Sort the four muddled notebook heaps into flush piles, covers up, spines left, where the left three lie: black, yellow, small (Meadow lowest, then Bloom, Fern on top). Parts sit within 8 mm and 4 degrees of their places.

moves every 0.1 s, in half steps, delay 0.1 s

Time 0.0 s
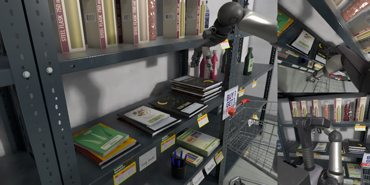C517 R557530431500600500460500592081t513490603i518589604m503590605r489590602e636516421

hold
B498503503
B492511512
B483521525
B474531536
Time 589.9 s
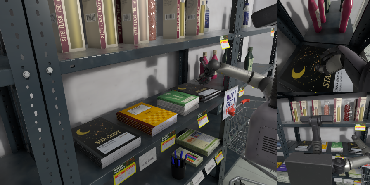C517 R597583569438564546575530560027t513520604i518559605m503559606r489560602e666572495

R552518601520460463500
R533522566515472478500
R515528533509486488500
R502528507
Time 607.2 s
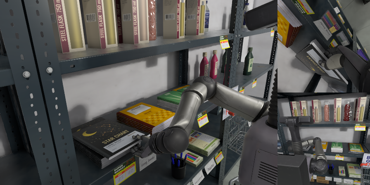C517 R492586404430488570491599508009t513536603i517558605m503559605r489558602e560549429

Rt500486501i500506500m500507500r500506500
Rt500488501i500506500m500506500
Rr501502500
Rm500499500
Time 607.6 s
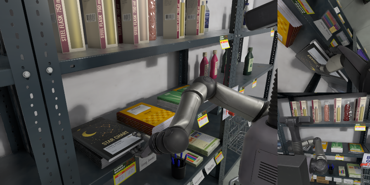C517 R492586404430488570491599508029t513524604i517565605m503566605r489565602e560549430

Rt500498500
Ri500498500r500498500
Rm500498500
Ri500497500m500498500r500497500
Rm500498500
Rm500498500r500497500
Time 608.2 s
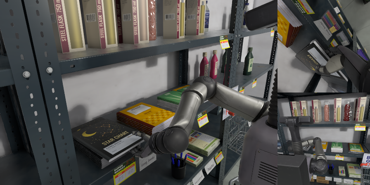C517 R492586404430488570491599508034t513520604i517566605m503566605r490565602e560549430

hold
Rr499498500
hold
hold
Rr500498500
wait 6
Rr501498499
hold
hold
Rm500501500
hold
hold
Rm500499500
Rm500497500
Rm500495500
Rm500495500r499499500
Ri500499501m500495500
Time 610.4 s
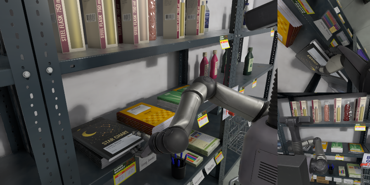C517 R492586404430488570491599508032t513520604i517565605m503564605r490563602e560549430

Ri500497501
Ri500495500m500496499
Rm500496499r500498500
Ri500497500m500496499r501497500
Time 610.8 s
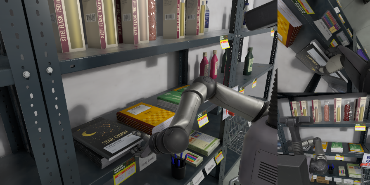C517 R492586404430488570491599508030t513520604i517562606m503562606r489563602e560549430

Ri500497500
hold
hold
R501500498501500498500i501498499
R500502500493500491500
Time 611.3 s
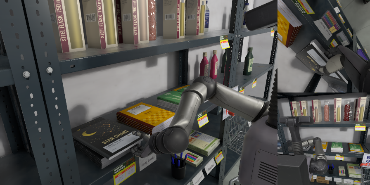C517 R492586404430488570491599508027t513520604i517560606m503559605r490560602e560549430

R497506501484500481500
R496510505467500468500
R493514508457500456500
R490518509449500449500
